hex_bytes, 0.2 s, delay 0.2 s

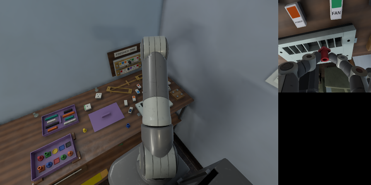R 122 745 637, 17 89 -42, 96 -6 28, 14, tips 0 -19 176, 30 111 168, 0 18 179, -30 111 167. Base. Camera 843, 0 76 65, 100 0 0

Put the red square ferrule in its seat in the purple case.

7105CD85A85E80D898FF3800800800800800800800800800800800800800800800
